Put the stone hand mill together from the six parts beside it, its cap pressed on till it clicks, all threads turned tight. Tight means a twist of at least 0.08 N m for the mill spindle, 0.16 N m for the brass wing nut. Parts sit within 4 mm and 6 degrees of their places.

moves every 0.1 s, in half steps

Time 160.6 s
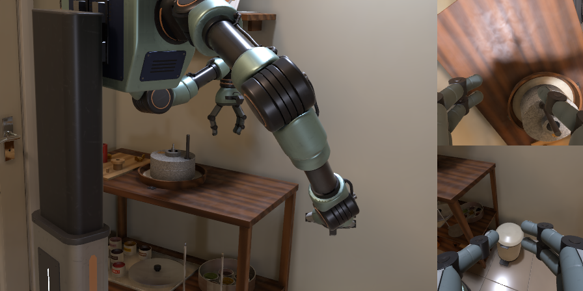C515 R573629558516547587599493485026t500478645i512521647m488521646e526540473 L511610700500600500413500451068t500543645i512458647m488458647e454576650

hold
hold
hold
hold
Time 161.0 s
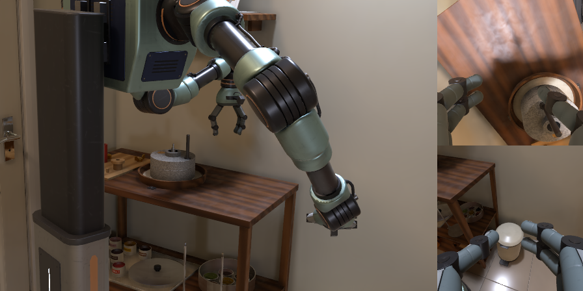C515 R573629558516547587599493485026t500478645i512521647m488521646e526540473 L511610700500600500413500451068t500543645i512458647m488458647e454576650

L474504504502486496500t500498500i500501500m500501500
L449510510504470491500t500494500i500504500m500504500
L425518516506454487500t500498500i500502500m500502500
L405522520507442485500
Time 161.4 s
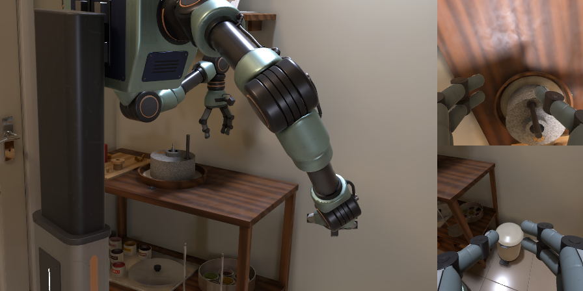C515 R574629558516547587599493485026t500478645i512521647m488521646e526540473 L499613702506600504429507430062t500540645i512460647m488460647e444582649

L393526524507436484500
L393526524508434482500
L395526523506434481500
L398526522506434483500
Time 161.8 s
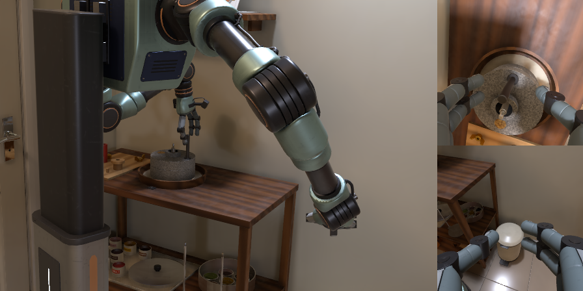C515 R573629558516547587599493485026t500478645i512521647m488521646e526540473 L476619708515598515473519406063t500540645i512460647m488460647e415589650

L401524521507436484500
L396526521507434484500
L396524521508434482500
L395526523508432482500
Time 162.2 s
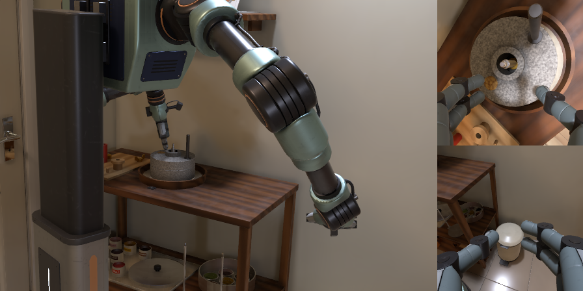C515 R574629558516547587599493485026t500478645i512521647m488521646e526540473 L454624713516594529523525406063t500540645i512460647m488460647e383583653

L397526523508434482500
L398526522506434481500
L398524522506432481500
L401524521508434482500
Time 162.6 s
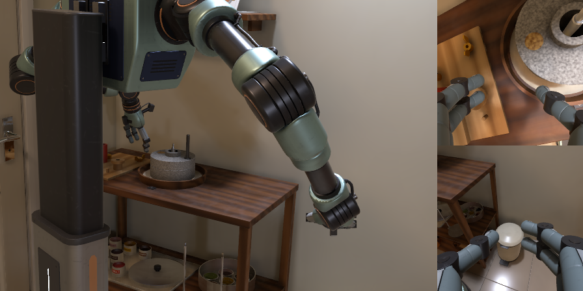C515 R573629558516547587599493485026t500478645i512521647m488521646e526540473 L432630718511590541568523430063t500540645i512460647m488460647e358565659

L404524522507436484500
L409522520507440485500
L431516517506454487500
L451512511504466491500
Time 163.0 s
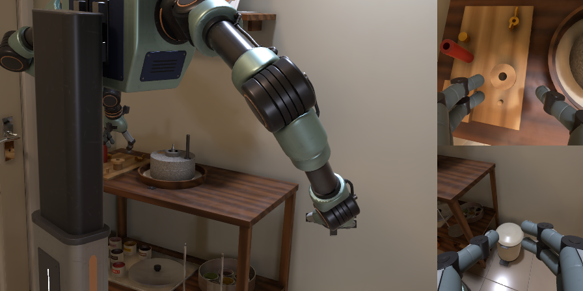C515 R573629558516547587599493485026t500478645i512521647m488521646e526540473 L415635722503588548591517463063t500540645i512460647m488460647e349548664

L476504504502482496500
L491500500
hold
hold
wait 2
